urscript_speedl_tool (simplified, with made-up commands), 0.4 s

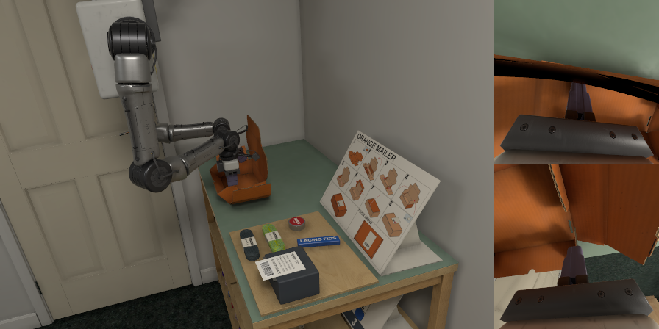R -122 628 1238, 1 100 0, 22 0 -97, 0. L -87 645 1493, 41 91 9, 22 0 -98, 0. Base. Camera 727, -4 41 91, 99 10 0

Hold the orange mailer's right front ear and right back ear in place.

right: speedl(in_tool([0.090, -0.013, 0.035, 0.00, 0.00, 0.00]), a=5)
right: rq_move(254)
left: speedl(in_tool([0.000, 0.000, 0.000, 0.00, 0.00, 0.00]), a=5)
left: rq_move(255)
set_base([0.000, 0.000, 0.000])
